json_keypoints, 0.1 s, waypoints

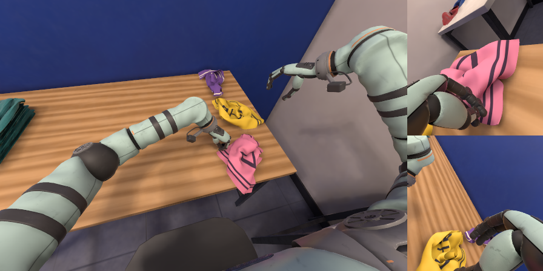R 458 -363 1064, 15 9 -99, 85 49 17, 46, tips 12 10 105, 18 68 105, 3 69 105. L 416 -180 856, -1 -1 -100, 42 91 -2, 0, tips 12 -49 99, 19 -41 102, 4 -38 99. Base. Head -15 45. Camera 147 -24 1339, 57 -18 -80, -26 -97 4
{"right": {"points": [440.5, -373.1, 1182.4, 430.2, -378.7, 1058.6, 486.2, -346.4, 1069.9], "thumb": [12.4, 10.2, 104.7], "index": [18.0, 68.3, 105.2], "middle": [3.5, 68.6, 105.2]}, "left": {"points": [417.1, -177.9, 975.8, 420.4, -170.5, 855.6, 412.1, -188.7, 856.0], "thumb": [12.2, -49.0, 99.0], "index": [18.7, -41.4, 101.9], "middle": [3.6, -38.0, 99.3]}, "base": [0.0, 0.0, 0.000], "head": [-0.262, 0.786]}

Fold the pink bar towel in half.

{"right": {"points": [441.5, -373.4, 1182.9, 429.5, -379.4, 1059.2, 485.7, -347.0, 1069.6], "thumb": [12.6, 10.4, 104.7], "index": [17.9, 68.5, 105.2], "middle": [3.5, 68.8, 105.2]}, "left": {"points": [416.0, -178.8, 977.8, 423.3, -164.3, 857.7, 409.1, -194.9, 857.9], "thumb": [10.2, -23.0, 104.0], "index": [20.7, -54.4, 104.9], "middle": [2.6, -54.0, 104.3]}, "base": [-0.1, -0.1, 0.000], "head": [-0.260, 0.785]}
